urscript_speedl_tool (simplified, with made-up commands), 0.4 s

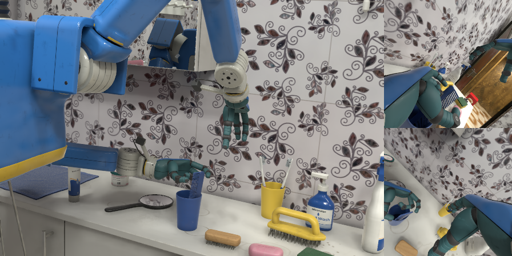R 124 282 1224, 0 100 0, 40 0 92, 96, tips 15 -12 123, 21 106 124, 4 106 125. L 39 405 1268, 60 12 -79, -80 0 -60, 39, tips 15 -10 116, 16 -84 117, 6 -43 74. Camera 563, 1 20 98, 100 -6 0

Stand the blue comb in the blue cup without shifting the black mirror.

right: speedl(in_tool([0.000, 0.000, 0.000, 0.00, 0.00, 0.00]), a=5)
right: rq_move(0)
right: set_thumb([0.000, 0.000, 0.000])
right: set_index([0.000, 0.000, 0.000])
right: set_middle([0.000, 0.000, 0.000])
left: speedl(in_tool([0.069, 0.008, -0.010, 0.00, 0.00, 0.00]), a=5)
left: rq_move(151)
left: set_thumb([0.000, 0.000, 0.000])
left: set_index([0.000, 0.000, 0.000])
left: set_middle([0.000, 0.000, 0.000])
